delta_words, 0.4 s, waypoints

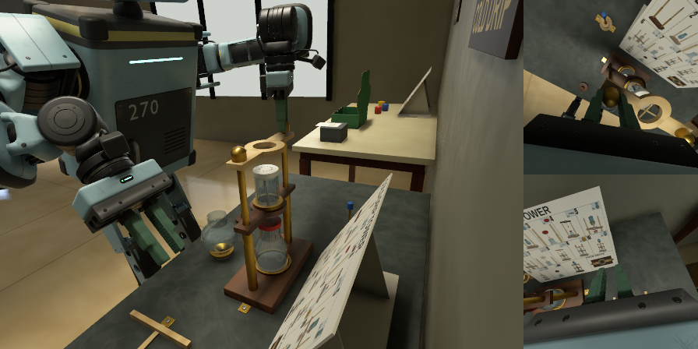R -145 238 321, 56 77 -33, -51 0 -86, 18. L 38 161 670, -1 100 0, -18 0 -98, 27. Base. Camera 519, -3 39 92, 100 7 0

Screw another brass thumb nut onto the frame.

L down 3 cw 6 close 27
